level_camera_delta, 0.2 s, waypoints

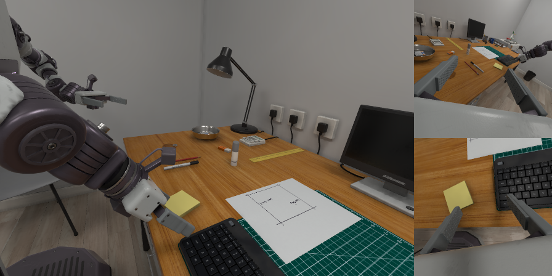R -57 289 325, 49 78 38, 59 2 -80, 98. L -368 142 757, 92 8 -37, -37 -5 -93, 104. Camera 348, 1 34 94, 100 -4 0

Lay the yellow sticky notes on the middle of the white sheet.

R498498535501493500500 L500500500500500500500
